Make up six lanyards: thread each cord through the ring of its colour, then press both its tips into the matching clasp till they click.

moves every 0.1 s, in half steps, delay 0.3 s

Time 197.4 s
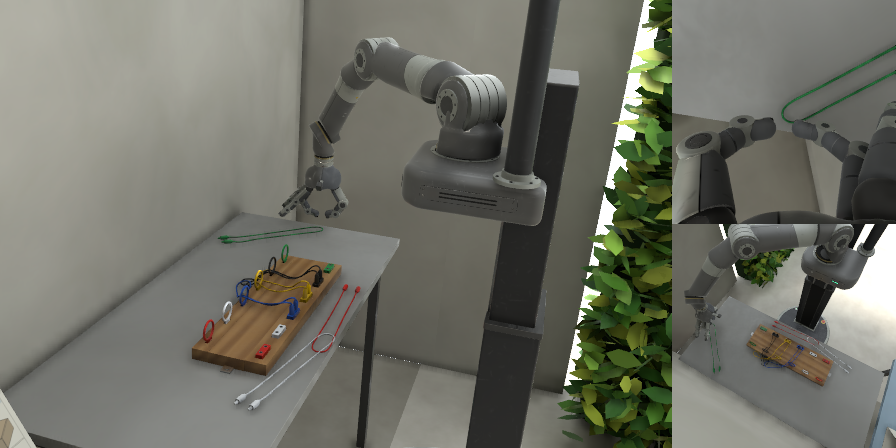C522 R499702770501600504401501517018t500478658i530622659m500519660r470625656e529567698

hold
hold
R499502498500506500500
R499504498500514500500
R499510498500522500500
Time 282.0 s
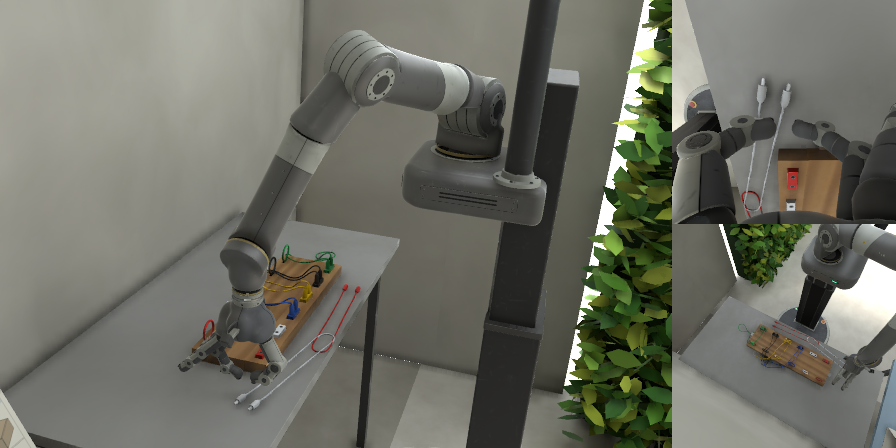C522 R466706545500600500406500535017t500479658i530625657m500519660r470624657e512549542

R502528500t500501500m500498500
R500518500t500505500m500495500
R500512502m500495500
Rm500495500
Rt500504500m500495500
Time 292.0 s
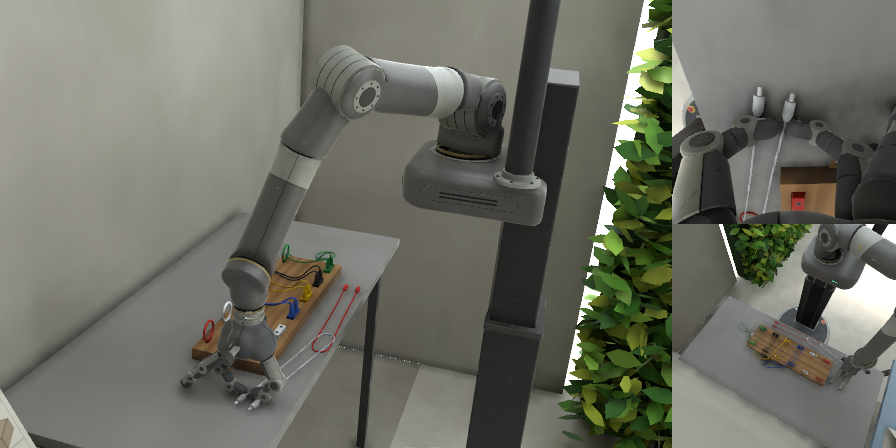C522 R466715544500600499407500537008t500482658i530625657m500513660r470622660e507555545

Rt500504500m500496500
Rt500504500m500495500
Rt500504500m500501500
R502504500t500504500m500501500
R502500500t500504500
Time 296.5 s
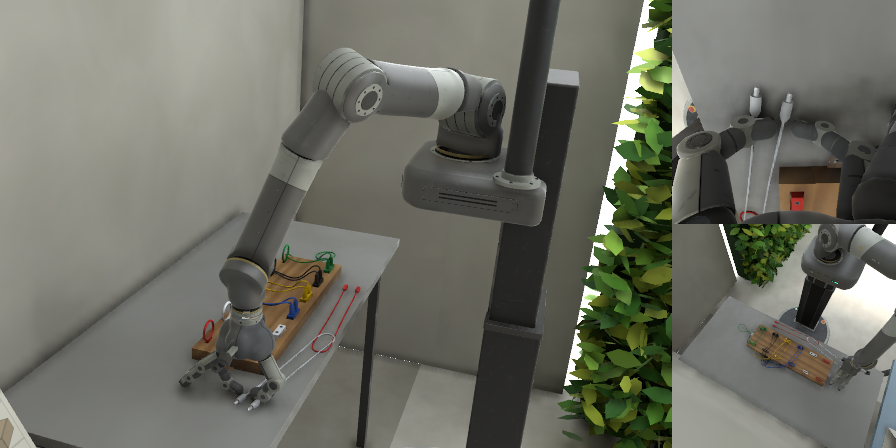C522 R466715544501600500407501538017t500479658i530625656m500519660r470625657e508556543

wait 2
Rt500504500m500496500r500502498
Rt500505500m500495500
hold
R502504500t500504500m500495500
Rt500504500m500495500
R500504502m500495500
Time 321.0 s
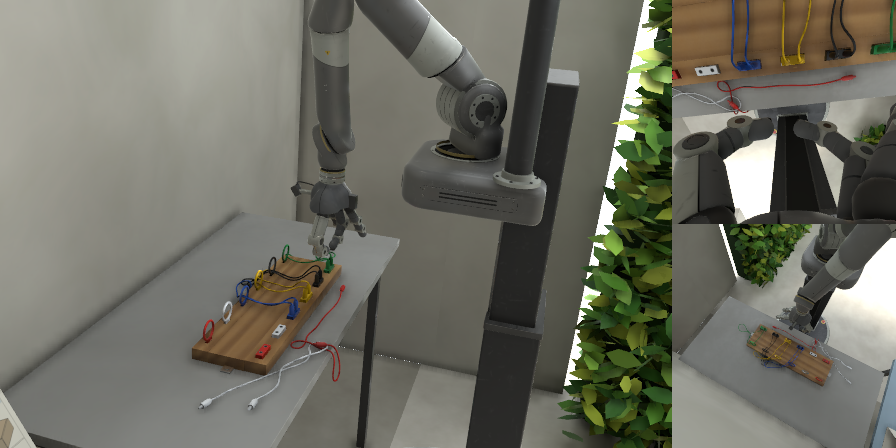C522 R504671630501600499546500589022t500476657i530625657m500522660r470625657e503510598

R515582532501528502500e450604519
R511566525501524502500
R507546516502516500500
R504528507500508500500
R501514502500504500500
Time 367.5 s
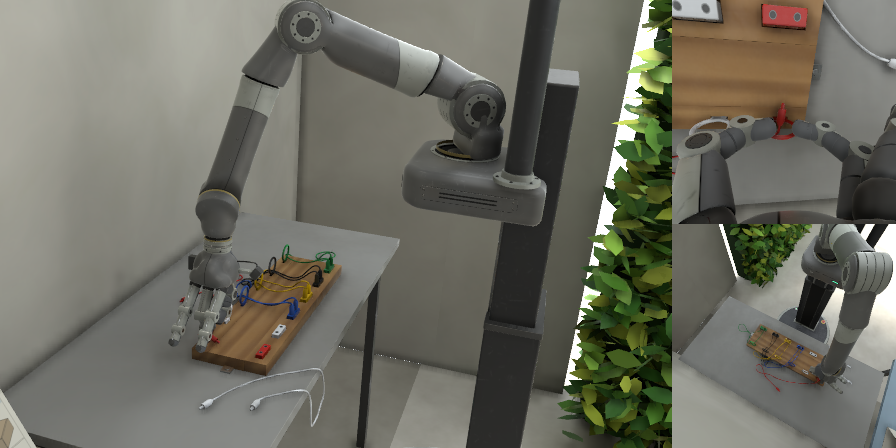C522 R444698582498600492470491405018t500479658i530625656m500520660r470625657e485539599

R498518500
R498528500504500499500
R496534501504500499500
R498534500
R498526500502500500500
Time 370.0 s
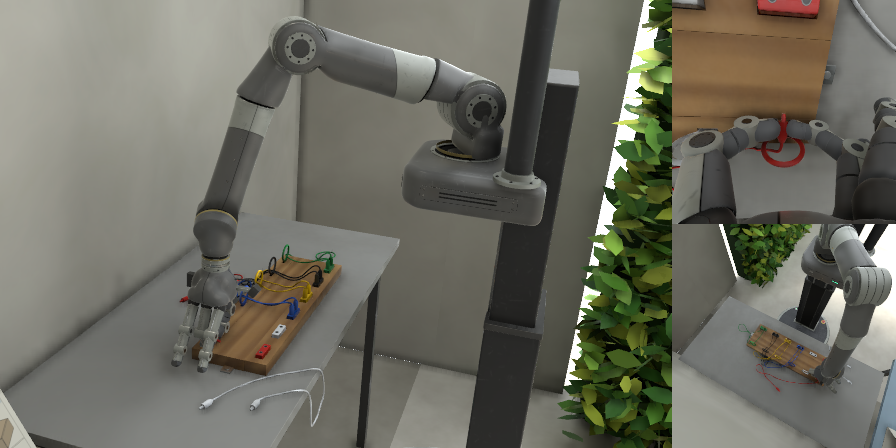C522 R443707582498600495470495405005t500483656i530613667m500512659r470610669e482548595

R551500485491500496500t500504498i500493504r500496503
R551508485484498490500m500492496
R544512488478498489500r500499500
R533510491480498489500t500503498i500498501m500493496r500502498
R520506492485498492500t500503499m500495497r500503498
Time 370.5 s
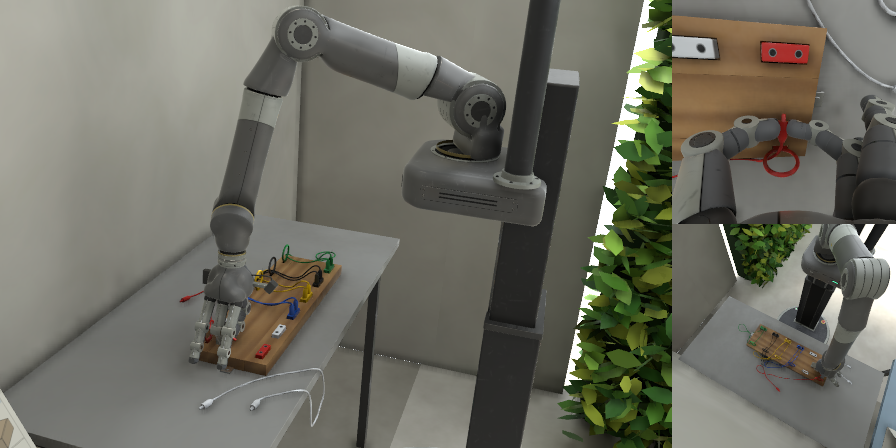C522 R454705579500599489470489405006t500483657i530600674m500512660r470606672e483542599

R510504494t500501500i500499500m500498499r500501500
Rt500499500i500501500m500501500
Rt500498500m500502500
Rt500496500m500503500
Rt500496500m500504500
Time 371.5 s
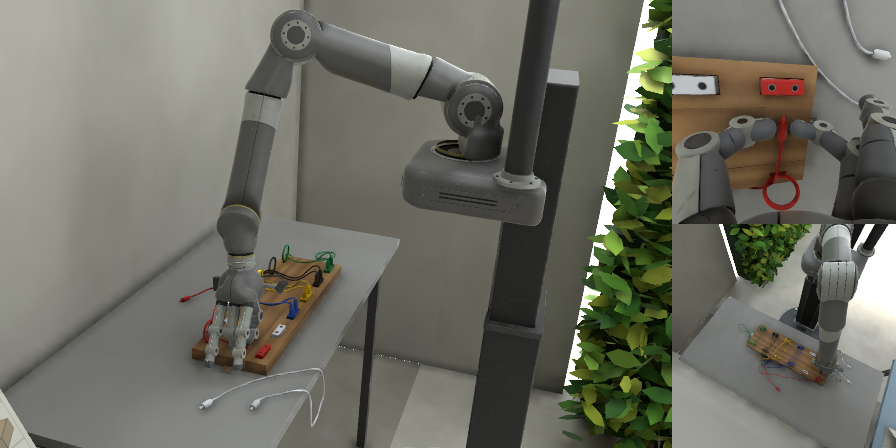C522 R460707577507597477471480407015t500479657i530599675m500517661r470606672e481547615

Ri500510492r500511491
R502498500r500509492
R500494500i500504496r500506495
R498488501r500504497
R491482502506500501500i500501499r500504496
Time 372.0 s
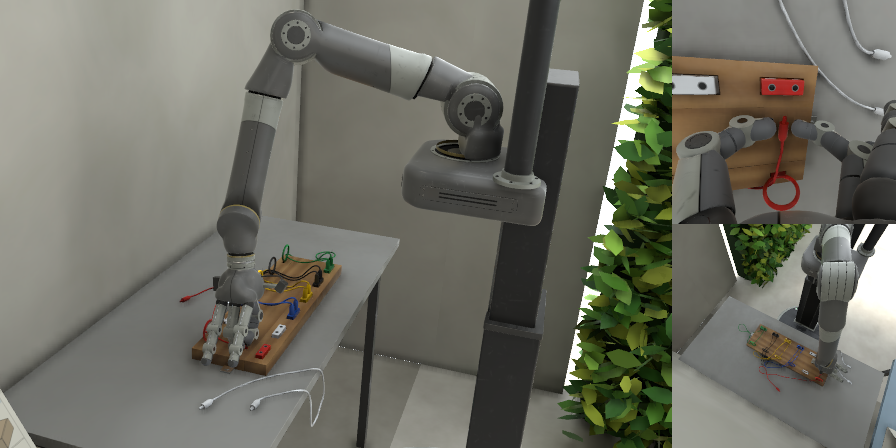C522 R460707577507597477471480407017t500478658i530622659m500519660r470619662e481547615

R485480505513502505500i500505496r500503497
R478484507519502508500i500505496
R471488508522502509500r500504497
R474490506519502508500
R483492504513500507500r500502498
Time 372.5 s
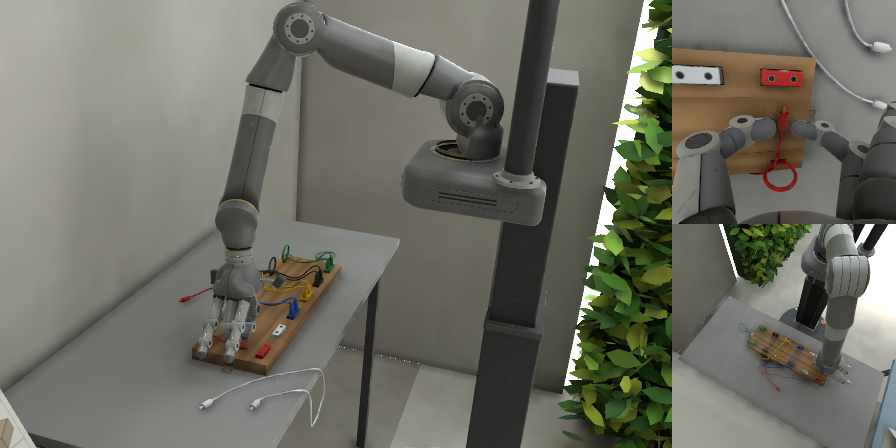C522 R458703578504598483470485406017t500478658i530624658m500519660r470622659e483542610

R491496504507500504500
R498498501504500501500
hold
hold
hold
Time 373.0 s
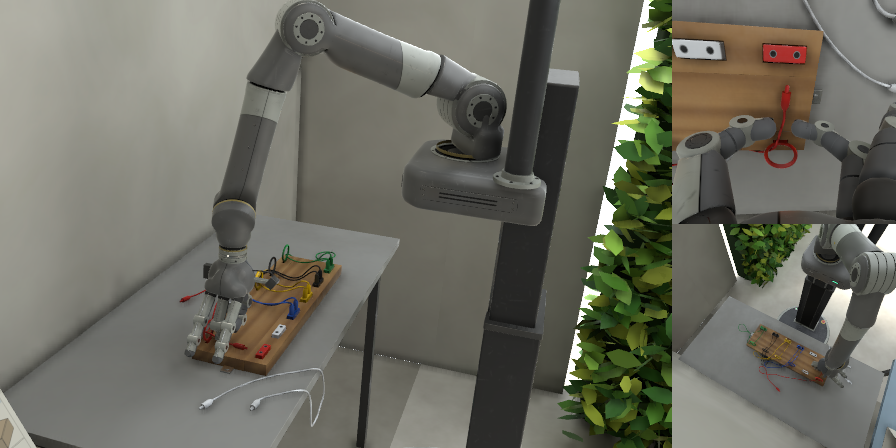C522 R453701580498600495470494405017t500478658i530624658m500519660r470625657e486539594

hold
hold
hold
hold
hold
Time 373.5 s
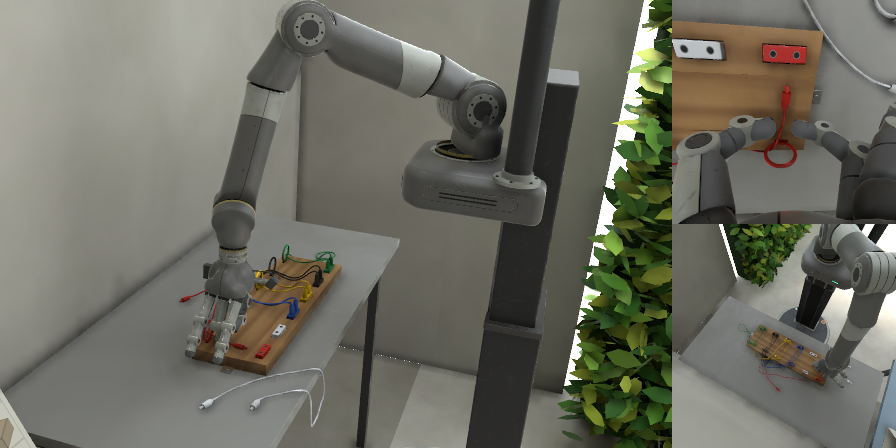C522 R453701580498600495470495405017t500478658i530624658m500519660r470625657e486539593

hold
hold
hold
R500508500502502499500
R498516500505506497500
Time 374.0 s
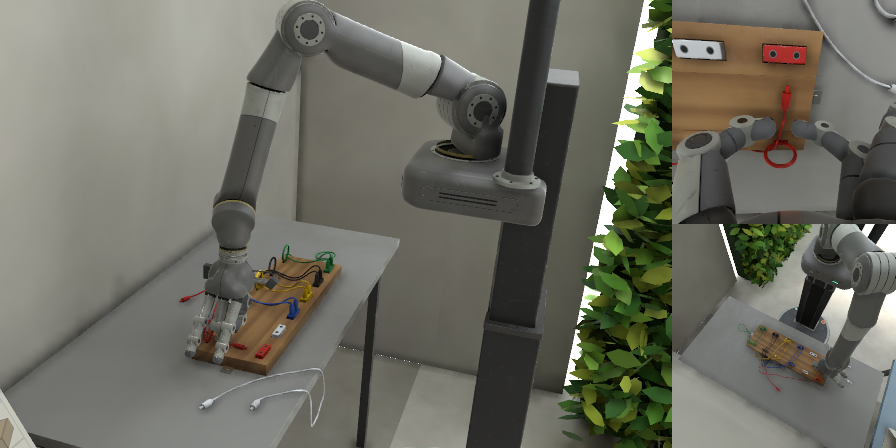C522 R453701580498600495470495405017t500478658i530624658m500519660r470625657e486539593

R497524497507508497500
R497526495507506497500
R500522498
R500516500t500504500i500501499m500495500
R501512502t500505500
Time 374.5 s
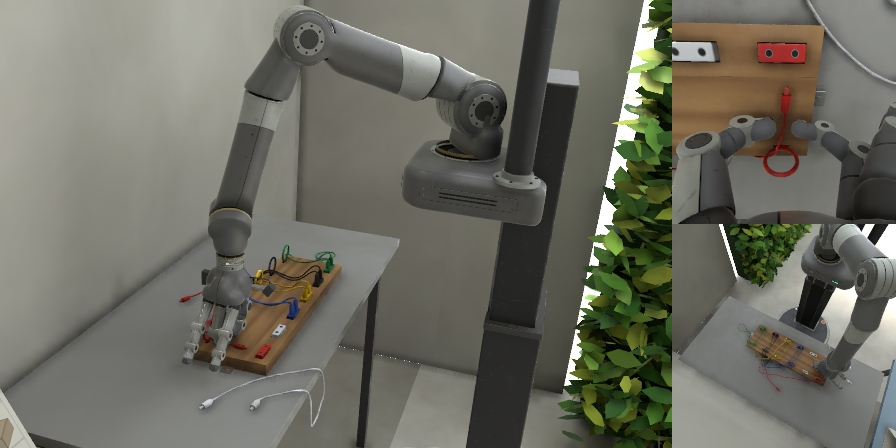C522 R452704579500600498466498406017t500478658i530624658m500519660r470625657e486542588

R500508500t500505500m500494500
Rt500504500m500495500
R500506500500502500500t500503500m500495500
Rt500503500m500495500
Rt500503501m500496501
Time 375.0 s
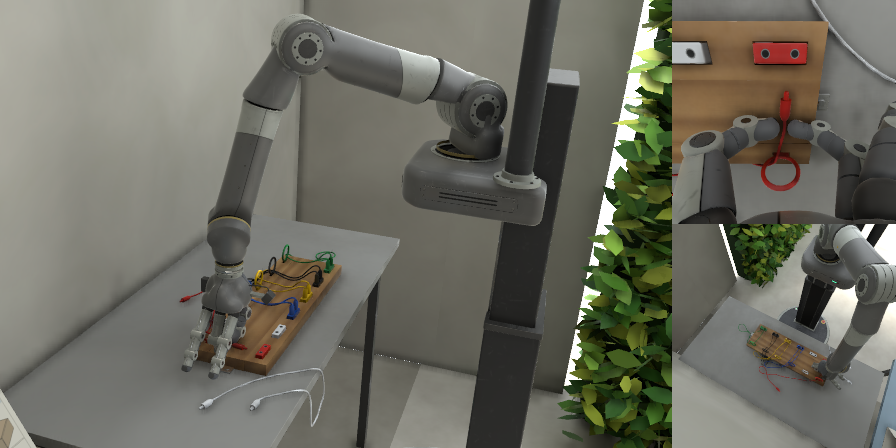C522 R452708579500600500465500406008t500483658i530623659m500514660r470625657e485546586

Rt500503501m500496501
Rt500504501m500496501
Rt500504500m500495500
Rt500505500m500495500
Rt500504497m500493496r500499501
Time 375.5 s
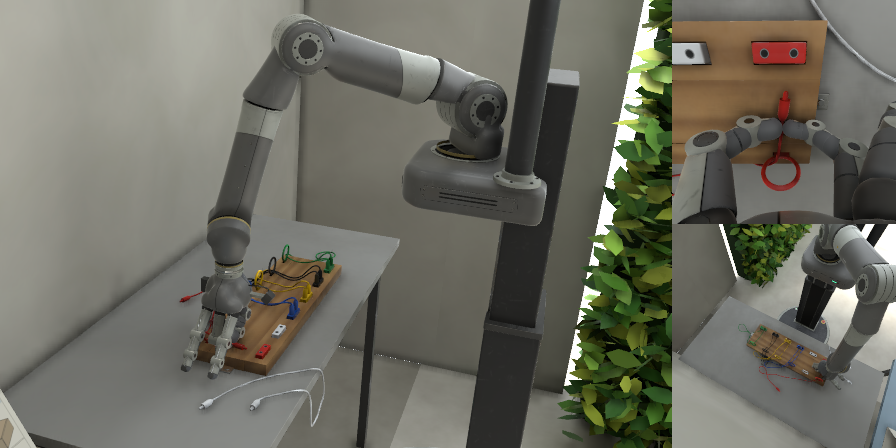C522 R452708579500600500465500407000t500486658i530623659m500509660r470625657e485546586

R502506500t500513491i500499501m500479485r500494505
R502502500t500522484i500495504m500467472r500493506
R502494500t500523483i500491507m500465469r500493506
R500482500t500522484i500491507m500467472r500492506e507484496
R500472500t500520486i500492506m500469476r500492506
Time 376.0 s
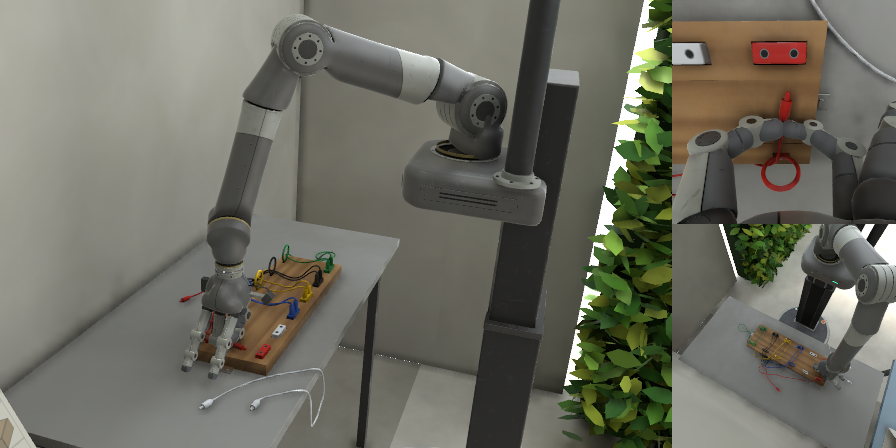C522 R452708579500600500465500406000t500489657i530622659m500506659r470622659e485546586

R500472500t500517489i500492505m500473481r500492506
R500478502t500514491i500492505m500478485r500492505
R500488502t500512493i500492505m500481488r500492505
R500496500i500492505r500492505
Ri500493504r500492504
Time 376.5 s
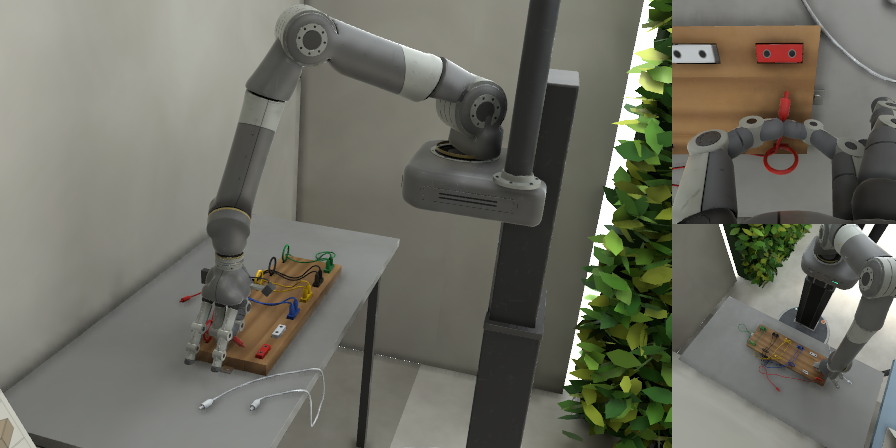C522 R452702579500600500465500406000t500488658i530609669m500506660r470611668e487542585

Rt500513491i500496502m500480486r500495503
R502500500t500514491m500479485
R504498499501496504500i500499500m500478485r500497501
R507496496504492511500t500515490i500499500m500477484r500499500
R514494493506484518500i500498501r500499500
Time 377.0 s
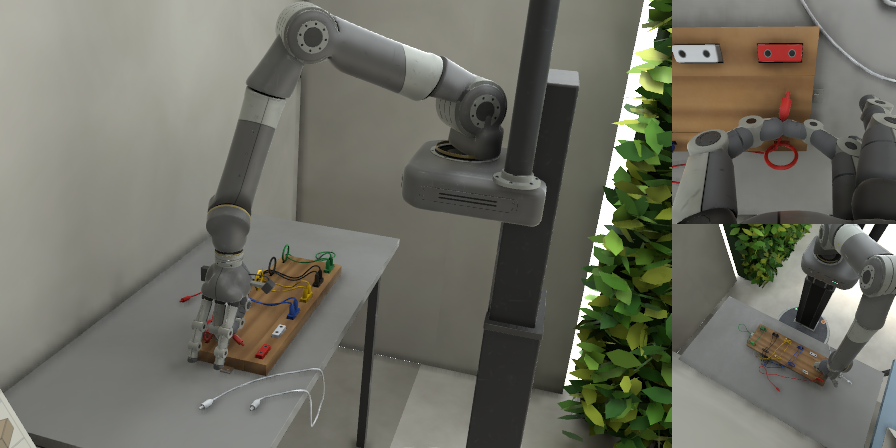C522 R452702579500600500465500406000t500488658i530599675m500506660r470600674e487540586

R521492491508478527500t500516489i500497501m500475482r500498501
R527490490509474533500t500519487m500472478r500497501
R530488487507470539500t500521485m500469475
R530488487505468540500t500523483i500499500m500466471
R530488487503470540500t500525481m500463467r500499500e533516432
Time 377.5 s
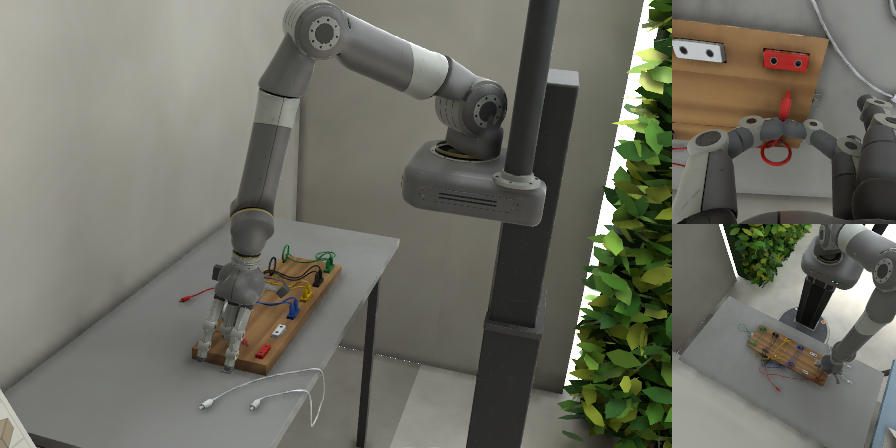C522 R455700578483599504478500402000t500488658i530597676m500506660r470597675e492537578

R529488488501470539500e527530439
R527490490499470539500e532548427
R527490490498472536500e525558436
R525490489496476534500e510560457
R518494492496480526500e499552477
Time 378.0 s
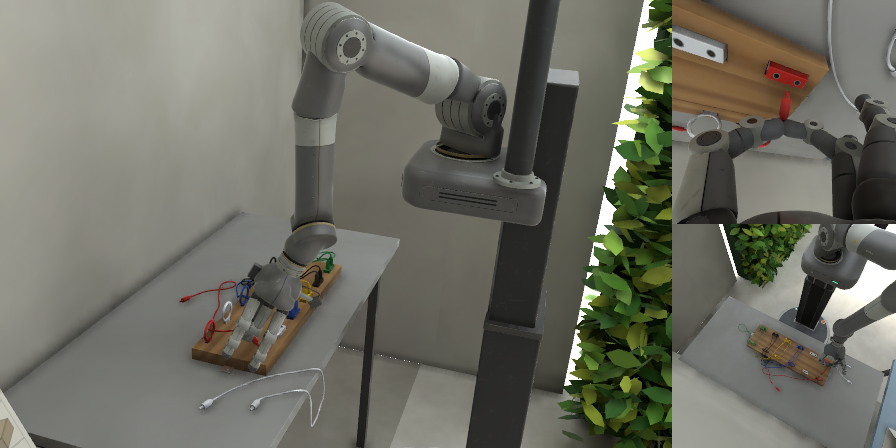C522 R463696574449586496507499400000t500489658i530595676m500507660r470594676e501539559

R511498496496486516500e496538489
R507500497498494510500e497524495
hold
hold
hold
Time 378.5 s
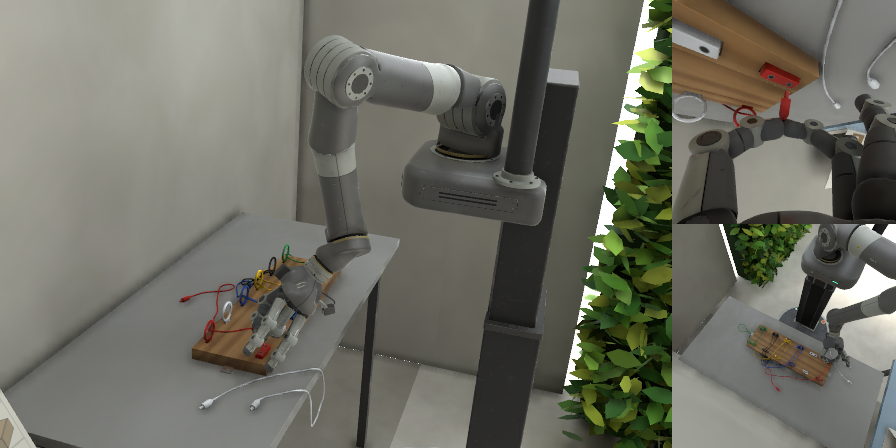C522 R467694571433572482525500403000t500489658i530595676m500507660r470594676e504552549

hold
R500506500
R500512500
R497512497
R495510497
R494510499
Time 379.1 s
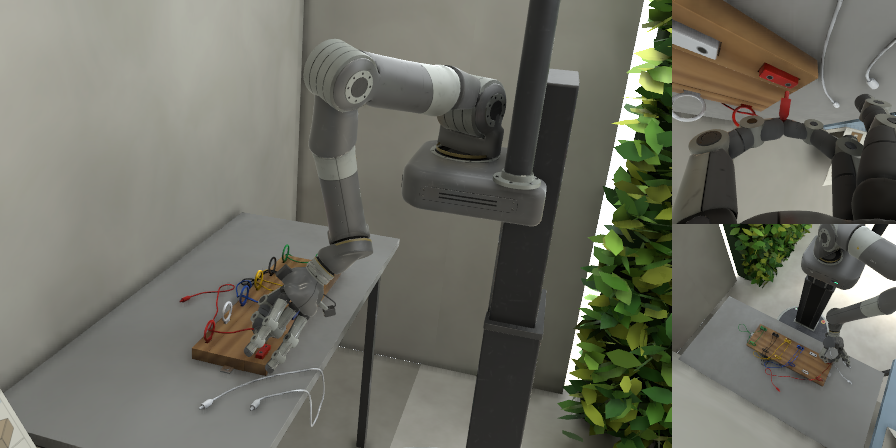C522 R467694571432571482525500403000t500489658i530595676m500507660r470594676e504554548

R492508498
R490506498
R492506498
R498506500500500502500t500522483i500498501m500466471r500498501
R504504501497500503500t500519486i500494502m500470476r500495502
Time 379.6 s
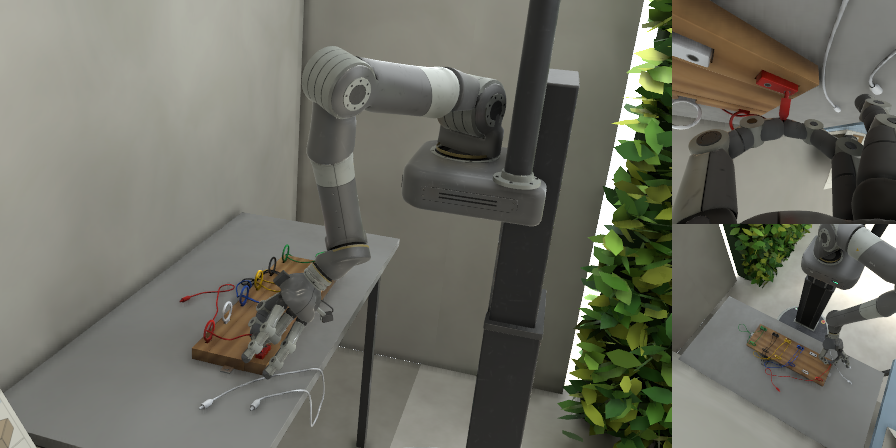C522 R466697571432571482525500403000t500489658i530595676m500507660r470594676e503556548

R512502501496500509500t500517489i500496502m500473481r500497501
R519502505497500514500t500515490i500502499m500476484r500502499
R522506503497500514500t500513492i500508497m500479487r500508497
R518508502497500512500t500511493i500512495m500483489r500512495
Rt500509495i500513494m500486492r500512494
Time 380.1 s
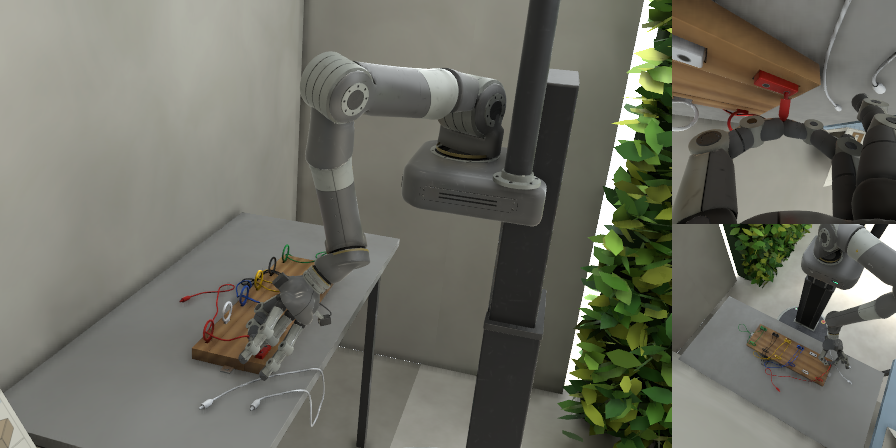C522 R465698570429568481525499403000t500489658i530591677m500507660r470591677e502559548

R506508499t500506496i500511494m500490494r500511494
Rt500504497i500510494m500493496r500510494
Ri500509494m500493497r500510494
Ri500508495r500508495
Rt500506497i500505496m500492496r500505496
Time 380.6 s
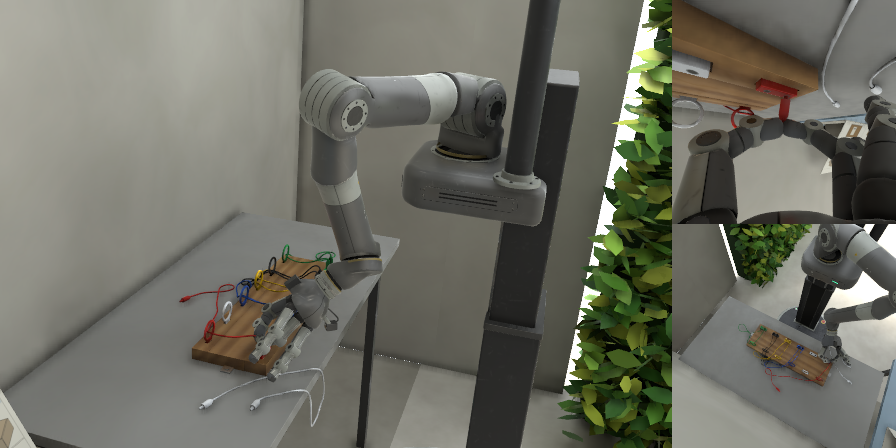C522 R468698571424562480525500403000t500488659i530604672m500507661r470603672e502566547

hold
R502512500t500507496i500503497m500491495
R502520499m500490495
R502524499t500508496m500489494r500500501
R503526497i500506495r500499501
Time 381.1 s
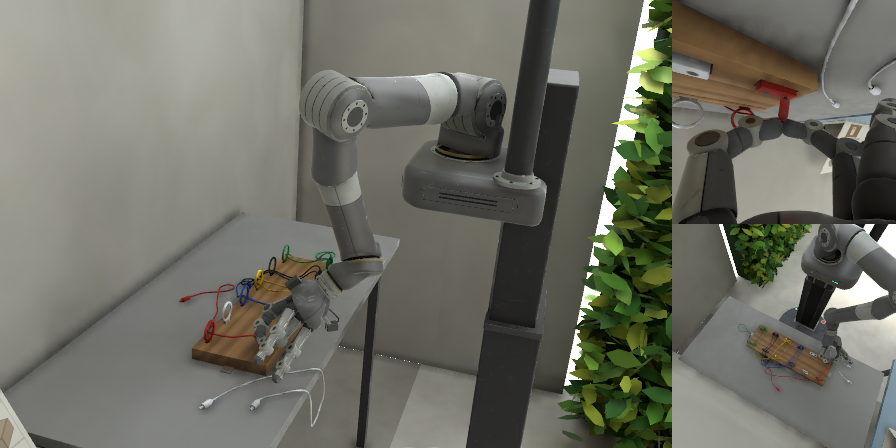C522 R468698571424562480525500403000t500487659i530614666m500507660r470615665e502566547

Rt500509496m500488494
Rt500509496i500505496m500487494r500499500
R503510503m500486493r500499501
R503500503
R501492502t500510495i500503497m500485492r500498501
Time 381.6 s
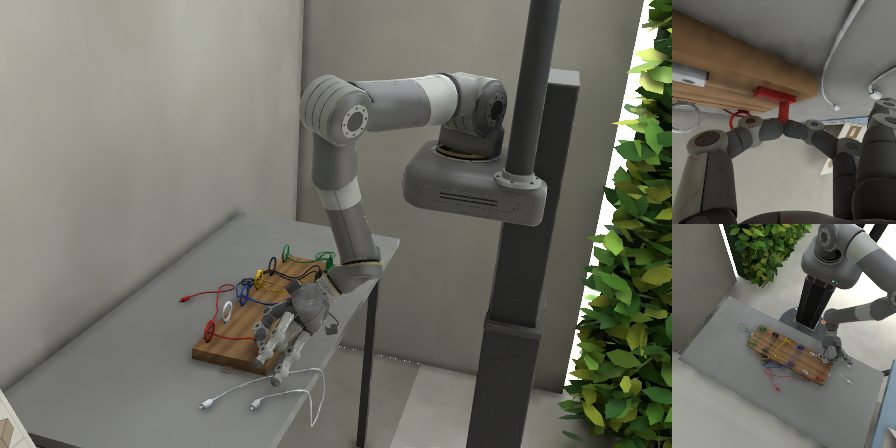C522 R468700571424562480526500403000t500487658i530614666m500507660r470615665e502568547

R501486502t500511494m500484491
R500486502i500502498m500483490r500499501
R500494500t500511493i500503498m500483489r500497502
Rt500512493i500501499m500482489r500492505
Rt500512492i500500499m500481488r500494504
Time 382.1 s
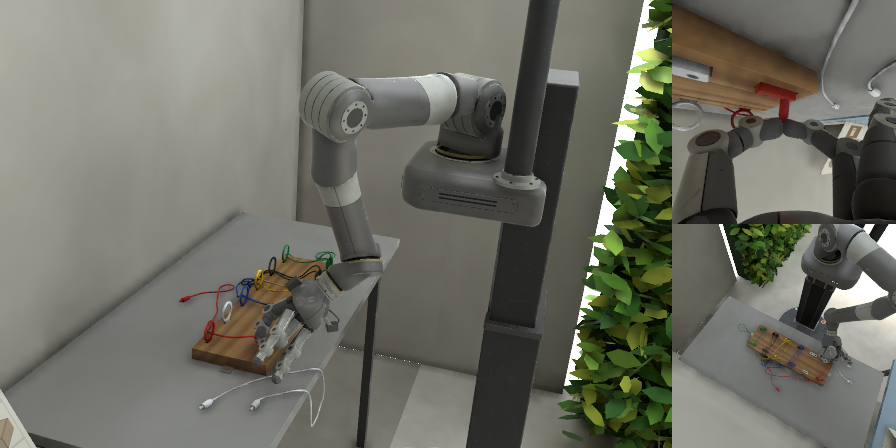C522 R469698571424562480525500403000t500487659i530613666m500507661r470612666e502566547

Ri500497502r500493504
Ri500497502r500494504
R500506498500500502500t500508494i500501499m500488491r500500499
R500512498t500498498i500509493m500502497r500513491
R500508498t500492499i500513490m500511499r500516489
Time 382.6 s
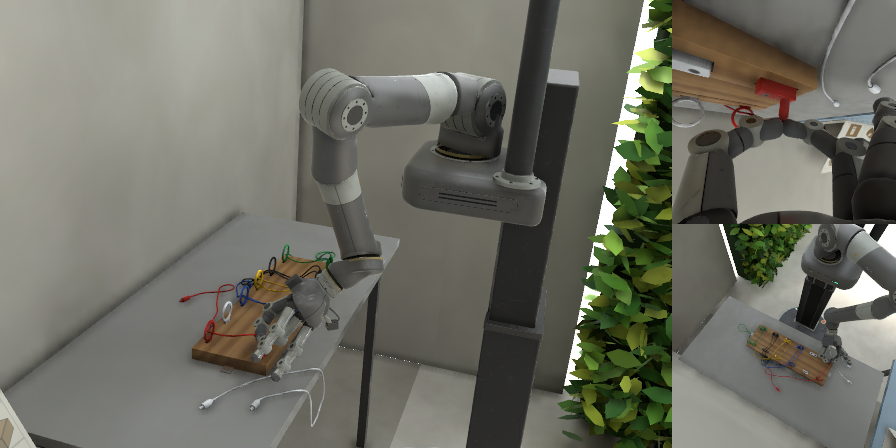C522 R469698571424562480525500403000t500488659i530612667m500507661r470606671e502565547

Rt500490500i500512490m500513500r500518487
Rt500491500m500512501
Rt500496500m500505501
R504494501
R508488502m500499500
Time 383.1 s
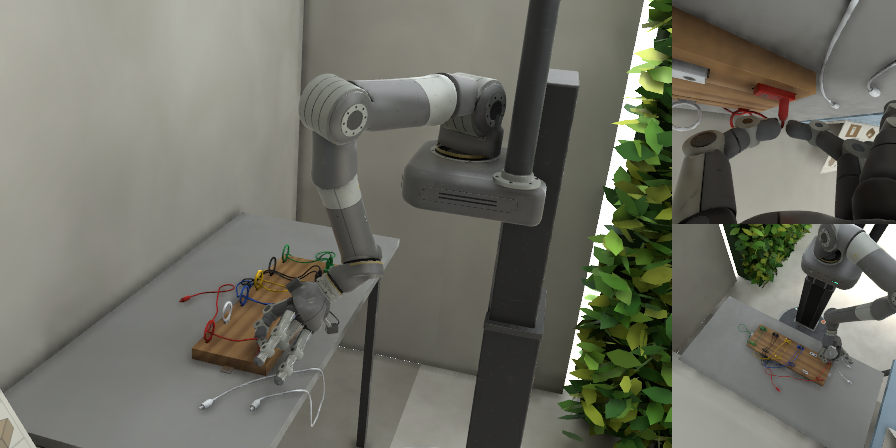C522 R469699571424561480525500403009t500482658i530622659m500515659r470618662e502567547

R510482502r500501499
R509478504
R502482509501500494500
R490484516503502488500
R477480529506504477500
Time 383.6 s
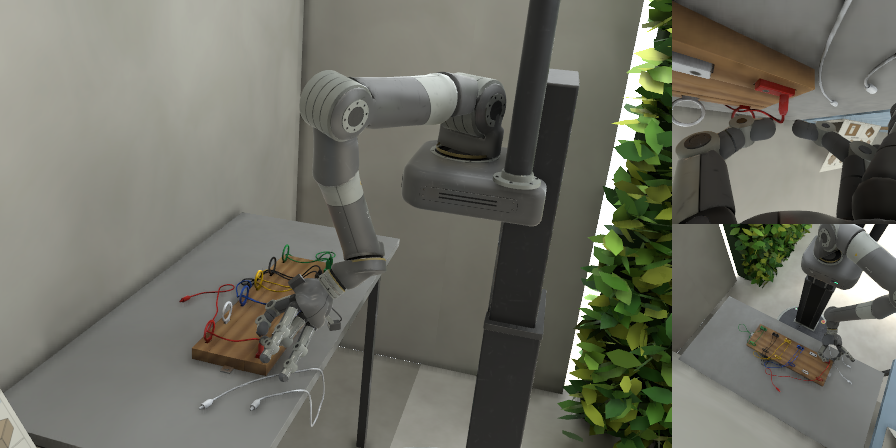C522 R470697571424561480525500403018t500478657i530625657m500520660r470624657e503565547

R467476544506506465500
R466476549507512463500
R466478549507518463500e504406546
R466482548505528462500e506422545
R465488545504540464500e500436551
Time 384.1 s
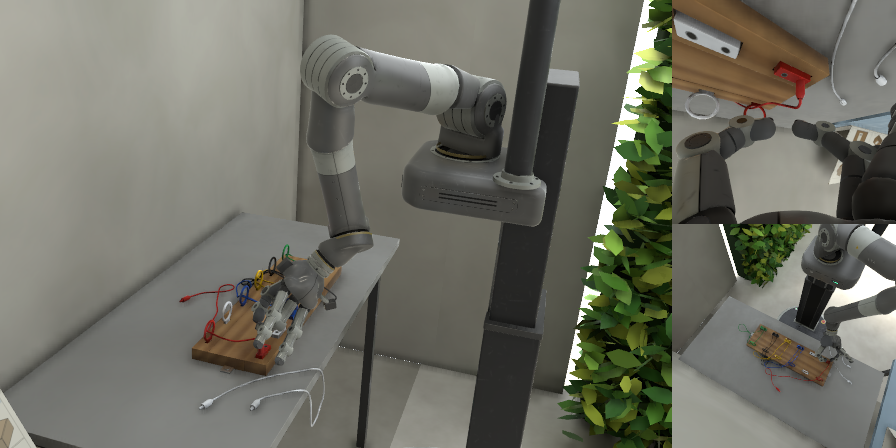C522 R466691577434574484523499403018t500478658i530625656m500520660r470625657e502549552

R467492544502548467500
R468494540497554470500
R471496536494556472500
R471496536492556473500
R472498539489554475500
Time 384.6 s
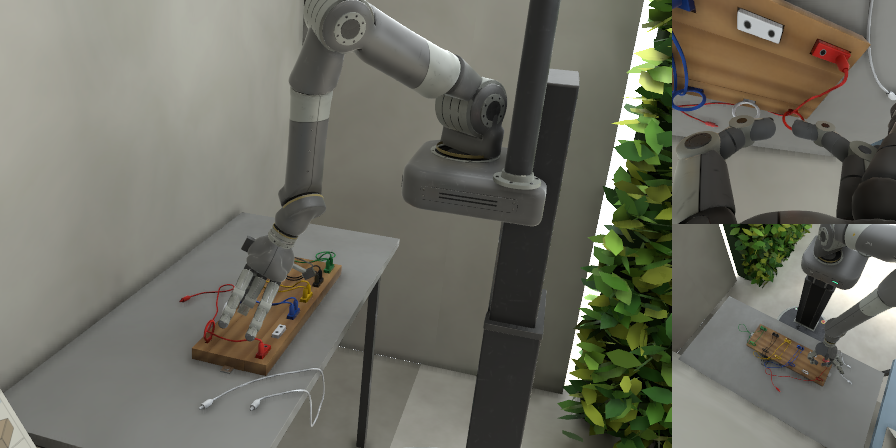C522 R458688590460592502492499400018t500478658i530625656m500519660r470625657e501529567

R472498539485554476500
R472498539483554477500
R472500539484554482500
R472500539487556487500
R472500539490558491500
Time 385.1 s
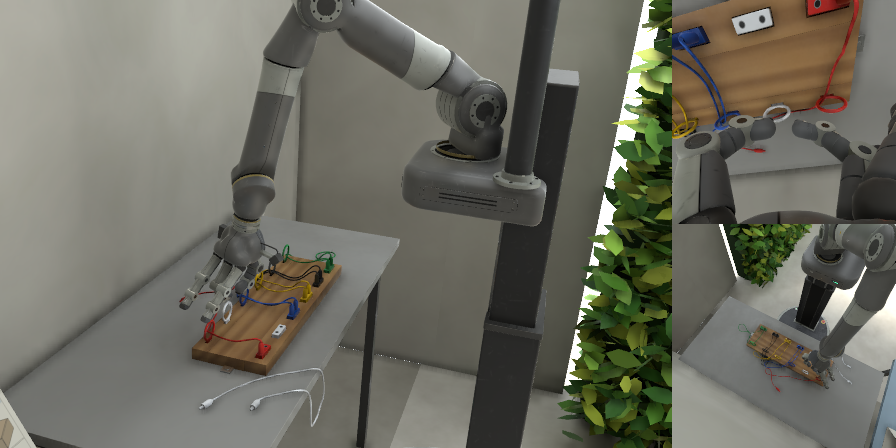C522 R451687601487599508442499418018t500478658i530625656m500519660r470625657e493526593

R472502541493558496500
R470502542496558499500
R472502541500560500500
R472502541500560500500
R470502540500560502500
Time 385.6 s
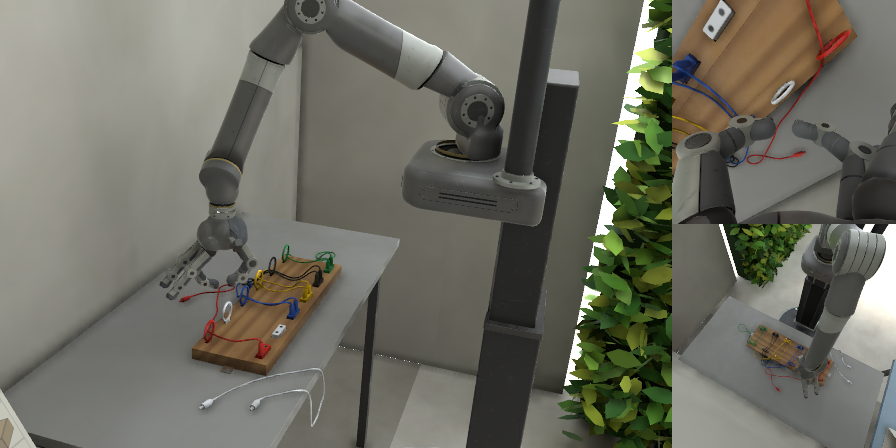C522 R443687612500600500408500461018t500478658i530625656m500519660r470625657e488530610

R470504542500558502500
R471506543500558500500
R471508543500560500500
R470512540500558500500
R470514542502556500500
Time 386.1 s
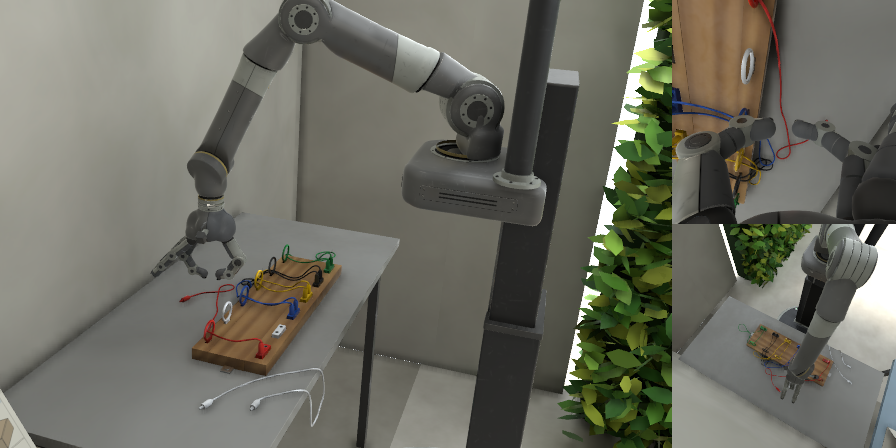C522 R435688623500600499402500518018t500478658i530625656m500519660r470625657e485535611

R469524546502550500500
R464538549500540500500
R466548549500528502500
R470550542500516502500
R478544532
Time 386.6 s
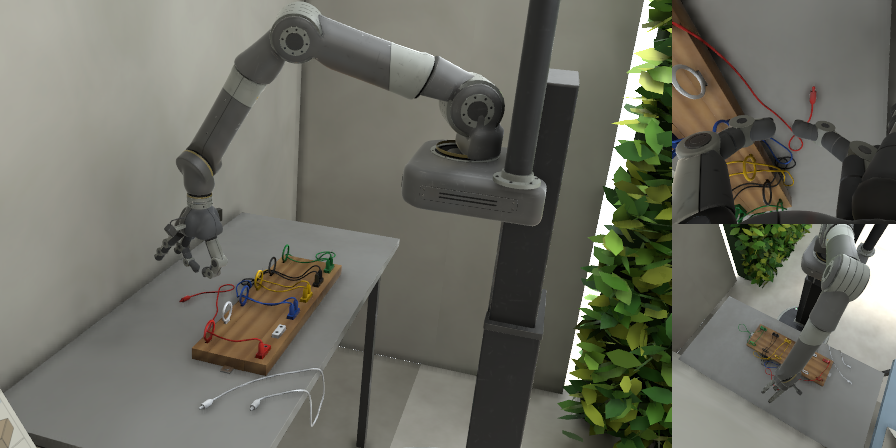C522 R426692635500600500426500567018t500478658i530625656m500519660r470625657e482545612

R488530518501502502500
R494514507
R498504501
hold
hold
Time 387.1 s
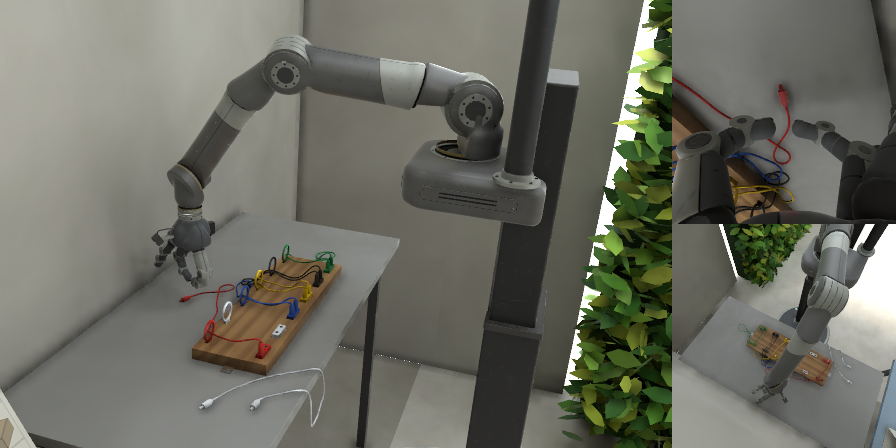C522 R419704645500600499437501578018t500478658i530625656m500519660r470625657e478561617

hold
R500510500500498500500
R500520502500496498500
R501532504500494498500
R499536504
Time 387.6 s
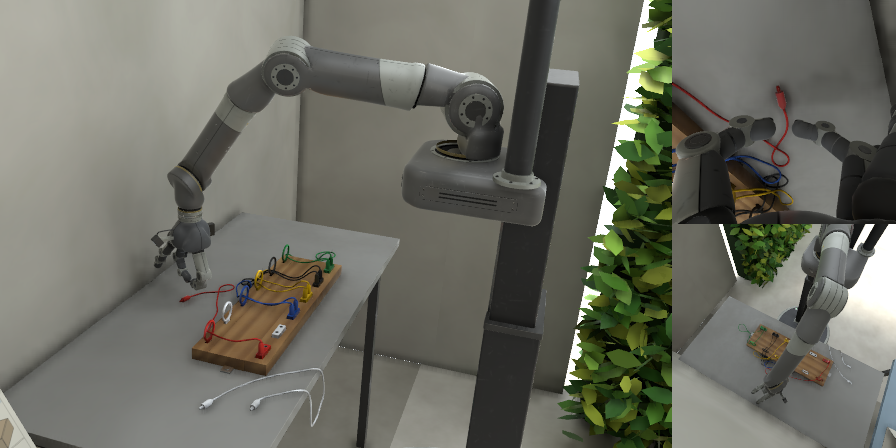C522 R419705645499600500437500578018t500478658i530625656m500519660r470625657e478561617

R501532502500498500500
R500522502t500504500m500496500
R500516500t500505500m500495500
R500510500m500495500
Rt500504500m500495500
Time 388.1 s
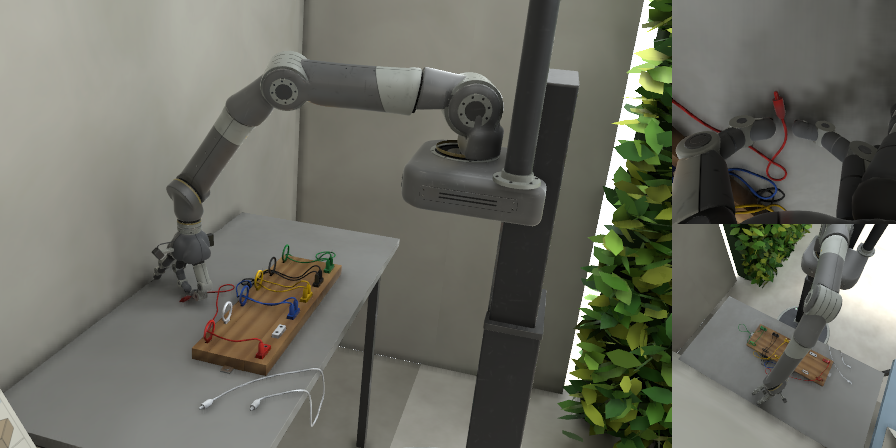C522 R419713646501600500434501576018t500478658i530625656m500519660r470625657e477569619

Rt500503500m500496500
Rt500503500m500496500
Rt500503500m500496500
Rt500504501m500496501
Rm500496501
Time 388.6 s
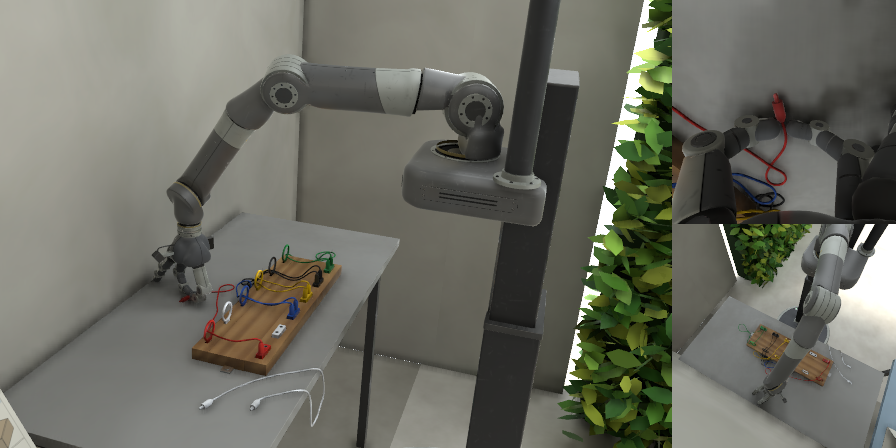C522 R418715646501600500434500576005t500484658i530625656m500512659r470625657e477571619

Rt500504500m500496500
Rt500504500m500495500
Rt500505500m500495500
Rt500500499m500499500
R502500500t500510494i500497503m500484490r500497503
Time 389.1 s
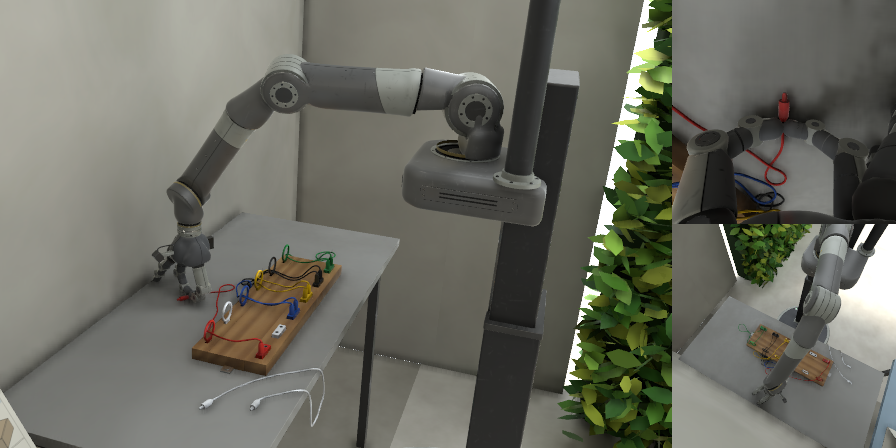C522 R418715646500600500434500575000t500487658i530625656m500509660r470625657e477571619

R502494500t500519486i500495505m500471477r500493506
R500478500t500521485i500493506m500469475r500493506
R500462500t500517488i500492506m500473480r500492506
R500448500t500514491i500492506m500478485r500492506
R500444500t500512492i500492506m500480487r500492506
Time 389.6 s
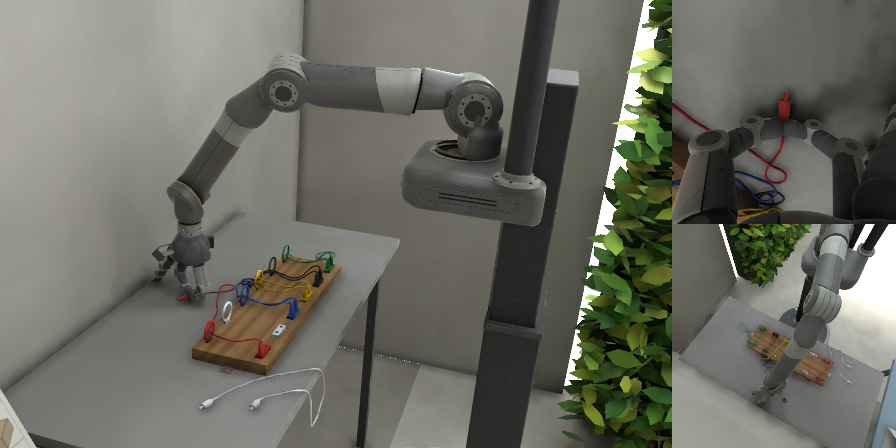C522 R419714646501600500434501576000t500488658i530623658m500507661r470622659e477570619

R500452500t500514491i500492505m500478485r500492505
R502470500t500513491i500492505m500479486r500492505
R500486500i500492505r500492505
Ri500492505r500492505
Ri500492505r500492505
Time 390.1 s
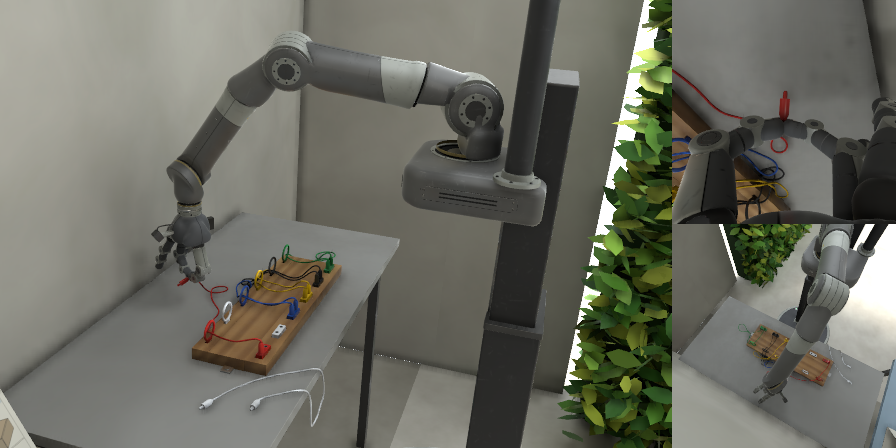C522 R419700646500600500434500576000t500489659i530609668m500508661r470609669e478559618

Ri500493504r500494503
R500498498
R499490496
R500480492502504500500r500498501
R499464485503516497500r500497501
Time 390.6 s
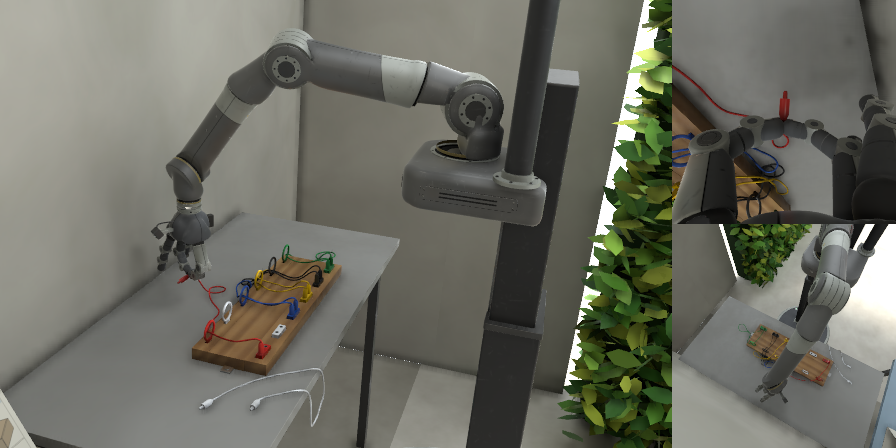C522 R419699646501600500434500575000t500489659i530599675m500508661r470599675e479558618

R497450477504528493500
R496444466506540491500t500515490m500476483
R496448458507550489500t500518487m500472479
R495458450505556487500t500520485m500469475
R494470445503558486500t500521484m500467473
